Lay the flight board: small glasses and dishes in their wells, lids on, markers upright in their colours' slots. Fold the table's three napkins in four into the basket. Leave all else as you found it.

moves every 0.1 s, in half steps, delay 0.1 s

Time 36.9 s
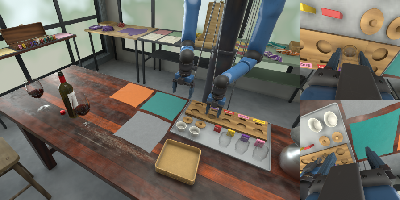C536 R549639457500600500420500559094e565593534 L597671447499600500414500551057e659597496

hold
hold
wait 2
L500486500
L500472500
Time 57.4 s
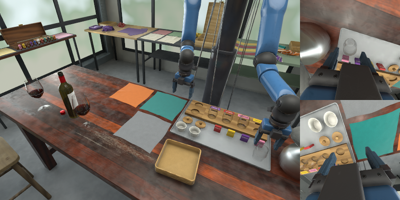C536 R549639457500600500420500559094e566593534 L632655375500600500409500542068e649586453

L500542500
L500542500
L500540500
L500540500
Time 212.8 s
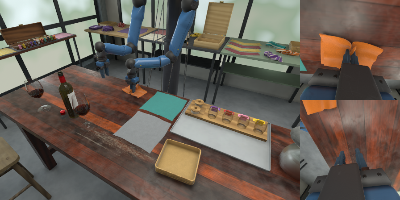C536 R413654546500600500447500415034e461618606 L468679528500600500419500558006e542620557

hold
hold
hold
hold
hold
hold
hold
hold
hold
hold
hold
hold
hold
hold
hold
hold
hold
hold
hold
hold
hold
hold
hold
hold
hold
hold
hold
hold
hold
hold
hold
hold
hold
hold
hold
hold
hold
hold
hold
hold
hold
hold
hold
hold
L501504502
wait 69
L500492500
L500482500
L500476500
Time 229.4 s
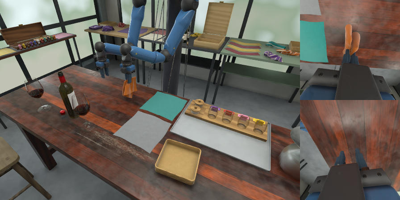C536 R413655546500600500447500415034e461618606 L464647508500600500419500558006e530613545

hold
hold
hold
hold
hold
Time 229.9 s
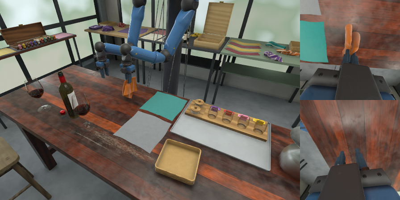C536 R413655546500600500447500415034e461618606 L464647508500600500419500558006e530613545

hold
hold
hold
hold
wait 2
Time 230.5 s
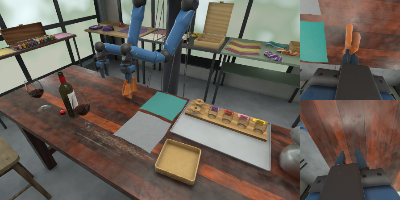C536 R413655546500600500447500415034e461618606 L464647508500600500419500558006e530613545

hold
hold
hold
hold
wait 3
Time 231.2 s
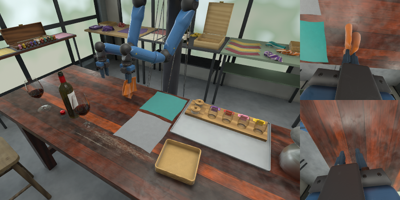C536 R413655546500600500447500415034e461618606 L464647508500600500419500558006e530613545

hold
hold
hold
hold
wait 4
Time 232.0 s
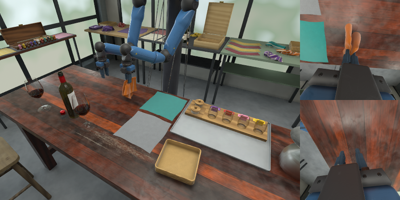C536 R413655546500600500447500415034e461618606 L464647508500600500419500558006e530613545

hold
hold
hold
hold
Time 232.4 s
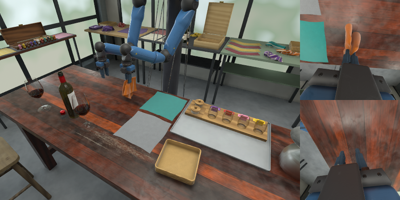C536 R413655546500600500447500415034e461618606 L464647508500600500419500558006e530613545

hold
hold
hold
hold
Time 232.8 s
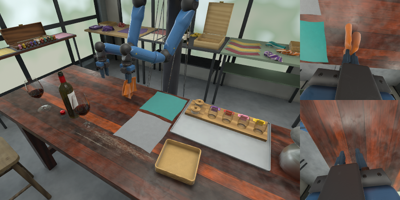C536 R413655546500600500447500415034e461618606 L464647508500600500419500558006e530613545

hold
hold
hold
hold
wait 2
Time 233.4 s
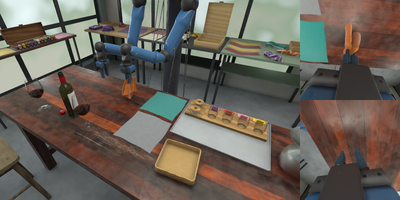C536 R413655546500600500447500415034e461618606 L464647508500600500419500558006e530613545

hold
hold
hold
hold
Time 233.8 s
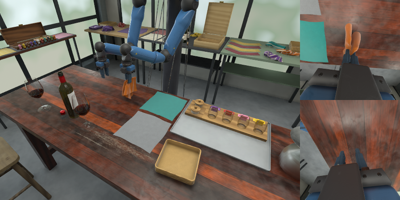C536 R413655546500600500447500415034e461618606 L464647508500600500419500558006e530613545

hold
hold
hold
hold
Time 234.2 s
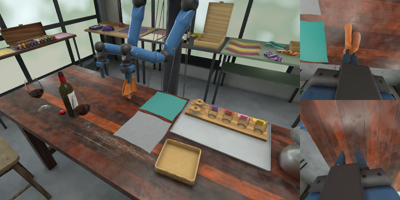C536 R413655546500600500447500415034e461618606 L464647508500600500419500558006e530613545

hold
hold
hold
hold
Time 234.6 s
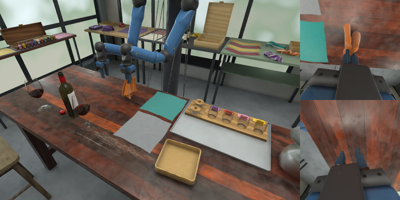C536 R413655546500600500447500415034e461618606 L464647508500600500419500558006e530613545

hold
hold
hold
hold
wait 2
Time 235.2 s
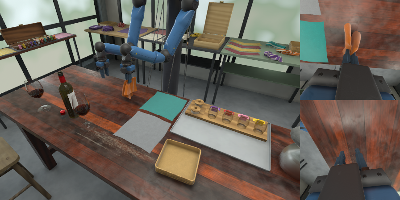C536 R413655546500600500447500415034e461618606 L464647508500600500419500558006e530613545

hold
hold
hold
hold
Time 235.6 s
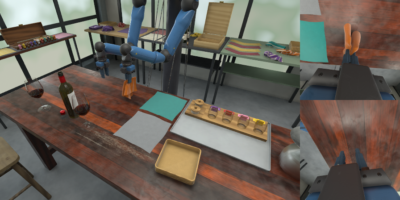C536 R413655546500600500447500415034e461618606 L464647508500600500419500558006e530613545

hold
hold
hold
hold
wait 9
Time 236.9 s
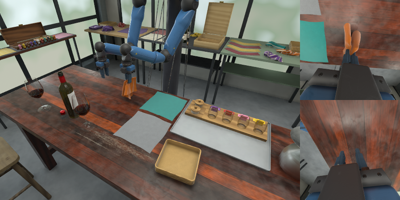C536 R413655546500600500447500415034e461618606 L464647508500600500419500558006e530613545

hold
hold
hold
hold
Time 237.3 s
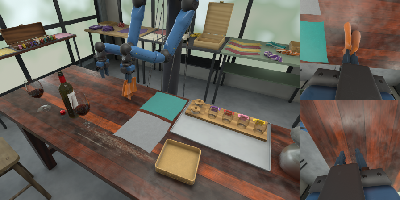C536 R413655546500600500447500415034e461618606 L464647508500600500419500558006e530613545

hold
hold
hold
hold
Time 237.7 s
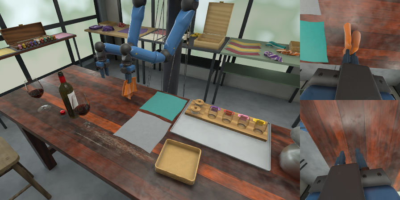C536 R413655546500600500447500415034e461618606 L464647508500600500419500558006e530613545

hold
hold
hold
hold
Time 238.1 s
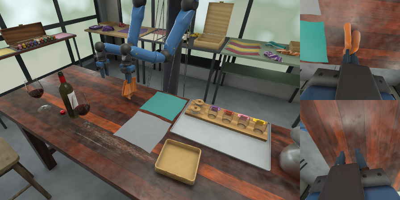C536 R413655546500600500447500415034e461618606 L464647508500600500419500558006e530613545

hold
hold
hold
hold
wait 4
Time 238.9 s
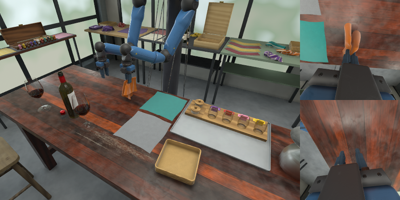C536 R413655546500600500447500415034e461618606 L464647508500600500419500558005e530613545

hold
hold
hold
hold
hold
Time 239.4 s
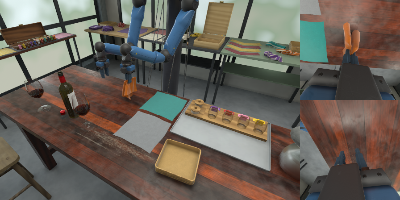C536 R413655546500600500447500415034e461618606 L464647508500600500419500558005e530613545

hold
hold
hold
hold
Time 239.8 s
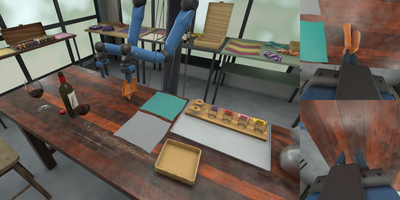C536 R413655546500600500447500415034e461618606 L464647508500600500419500558005e530613545

hold
hold
hold
hold
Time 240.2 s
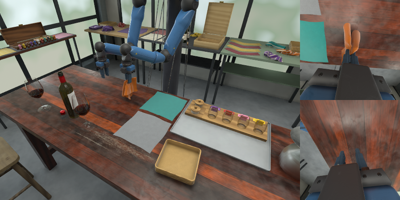C536 R413655546500600500447500415034e461618606 L464647508500600500419500558005e530613545

hold
hold
hold
hold
hold
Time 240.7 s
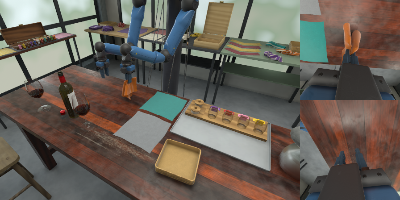C536 R413655546500600500447500415034e461618606 L464647508500600500419500558005e530613545

hold
hold
hold
hold
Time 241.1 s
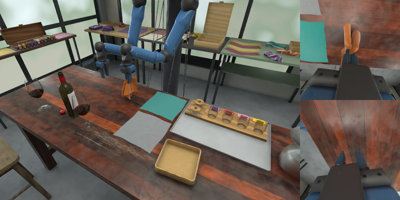C536 R413655546500600500447500415034e461618606 L464647508500600500419500558005e530613545

L495494494
L490490483
L484486475
L481486471
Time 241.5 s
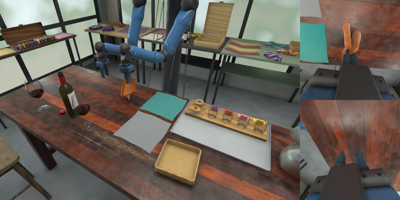C536 R413654546500600500447500415034e461618606 L463645506500600500419500558005e529612544

L480486470
L480486470
L481486471
L483486470
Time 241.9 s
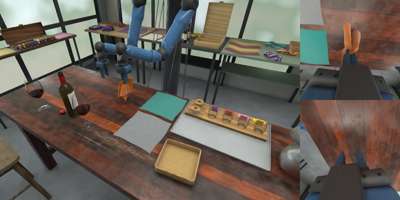C536 R413655546500600500447500415034e461618606 L458642499500600500419500558005e524608540

L482486469
L480484470
L480484470
L480486470
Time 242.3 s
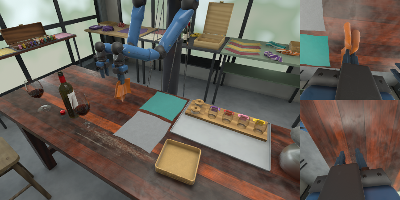C536 R413655546500600500447500415034e461618606 L454639492500600500419500558005e519603535

L483488473
L487490479
L493494490
hold
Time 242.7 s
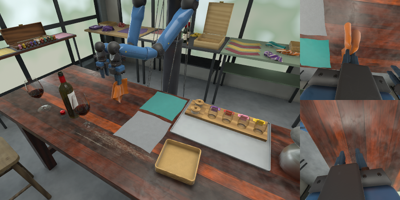C536 R413655546500600500447500415034e461618606 L451637487500600500419500558005e515598531

hold
hold
hold
hold
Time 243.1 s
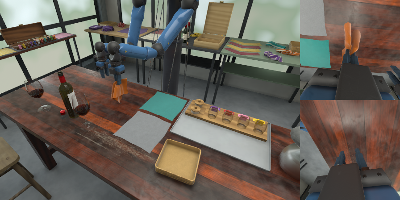C536 R413655546500600500447500415034e461618606 L451637487500600500419500558005e515598531

hold
hold
hold
hold
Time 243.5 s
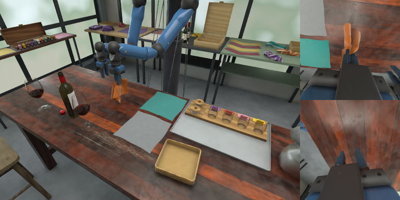C536 R413655546500600500447500415034e461618606 L451637487500600500419500558005e515598531

hold
hold
hold
hold
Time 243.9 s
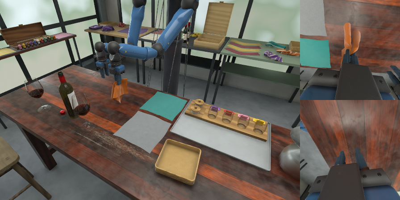C536 R413655546500600500447500415034e461618606 L451637487500600500419500558005e515598531

hold
hold
hold
hold
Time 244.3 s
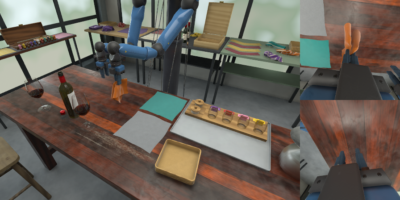C536 R413655546500600500447500415034e461618606 L451637487500600500419500558005e515598531

hold
hold
hold
hold
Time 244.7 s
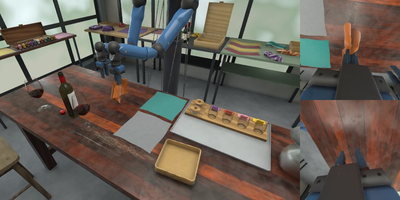C536 R413655546500600500447500415034e461618606 L451637487500600500419500558005e515598531

hold
hold
hold
B502505500
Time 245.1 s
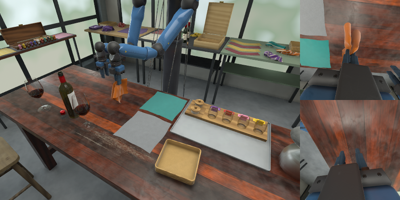C536 R413655546500600500447500415034e461618606 L451637487500600500419500558005e515598531

B505514500
B509525500
B512534500
B515542500
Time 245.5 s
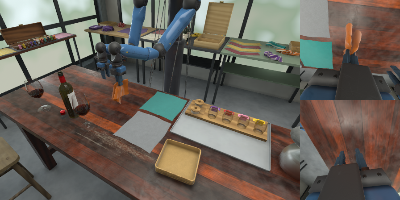C536 R417655540500600499447500415034e465618601 L454637481500600499419501558005e518598525

B518550500
B520555500
B521558500
B522561500
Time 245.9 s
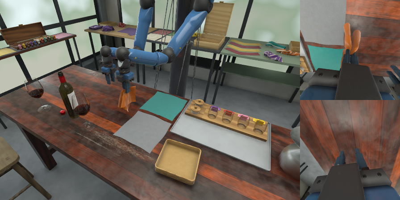C536 R431655519500600500447500415034e477618582 L468637460500600500419500558005e531598507

B522561500
B522560500
B521558500
B519553500
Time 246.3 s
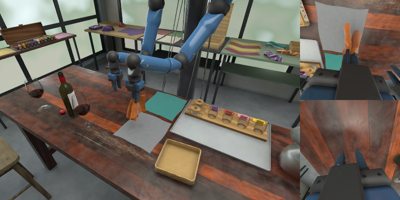C536 R447655495500600500447500415034e493618558 L484637436500600500419500558005e547598483

B516546500
B514539500
B511530500
B508521500
